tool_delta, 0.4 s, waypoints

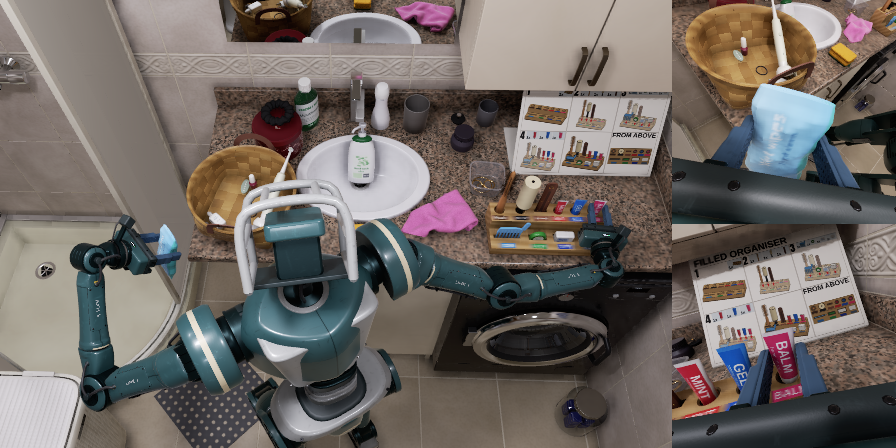R 696 1344 904, 14 7 99, 99 1 -14, 27. L -440 1241 736, 60 62 50, 64 0 -77, 61. Base. Camera 2327, -2 84 54, 100 2 0

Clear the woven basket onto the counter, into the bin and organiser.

R500498501500499501497 L500500500500500501498 B500500500
